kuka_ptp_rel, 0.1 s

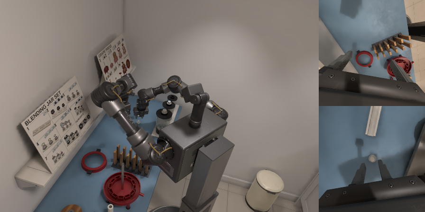R joints 98 3 -125 73 -62 -2 8, 652 -124 80, 30 -15 -94, -44 -90 0, 36. L joints 135 20 -117 108 -68 37 -98, 480 161 342, -1 0 -100, -100 5 1, 110. Torso joints 784. Base. Camera -523 870 1364, 56 -57 -60, -65 -75 10

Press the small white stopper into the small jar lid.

R: PTP_REL {A1 -0.15, A2 0.12, A3 0.42, A4 0.02, A5 -0.32, A6 -0.30, A7 -0.14}
L: PTP_REL {A1 0.02, A2 0.05, A3 0.04, A4 0.12, A5 0.01, A6 -0.04, A7 0.08}
